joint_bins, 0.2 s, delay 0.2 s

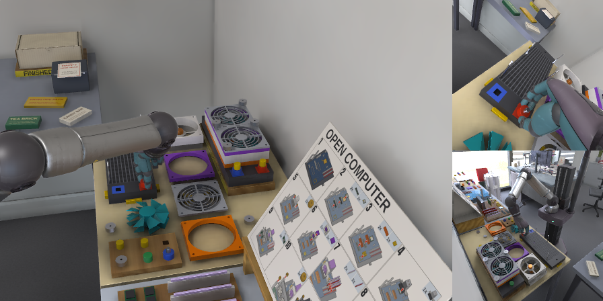R joints 48 49 69 89 -10 61 -74, 530 71 49, -1 -1 -100, 5 100 -1, 18, tips 15 30 124, 24 63 125, 7 63 124, -10 40 59, -21 40 54. Torso joints 501. Base. Camera 246 -1001 848, 36 76 -54, 91 -41 2

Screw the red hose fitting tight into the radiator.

102 88 91 151 136 86 201 8 128 128 128 128 129 129 128 128 128 128 129 127 128 129 127 128 128 128 128
